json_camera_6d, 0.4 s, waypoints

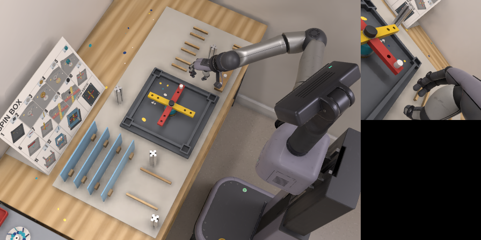R 72 -172 1719, -8 40 91, -89 -43 12, 26, tips 13 20 104, 20 59 105, 5 59 105, -8 34 54. Base. Camera 1608, 6 -41 -91
{"arm": {"position": [0.072, -0.172, 1.719], "rotation": [-0.444, 0.805, -0.394, -0.893, -0.435, 0.118], "gripper": 0.026, "thumb": [0.013, 0.020, 0.104], "index": [0.020, 0.059, 0.105], "middle": [0.005, 0.059, 0.105], "ring": [-0.008, 0.034, 0.054]}, "base": [0.000, 0.000, 0.000]}

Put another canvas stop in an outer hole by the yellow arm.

{"arm": {"position": [0.188, -0.200, 1.792], "rotation": [-0.437, 0.808, -0.395, -0.897, -0.426, 0.123], "gripper": 0.027, "thumb": [0.013, 0.020, 0.104], "index": [0.020, 0.059, 0.105], "middle": [0.005, 0.059, 0.105], "ring": [-0.008, 0.034, 0.056]}, "base": [0.000, 0.000, 0.000]}
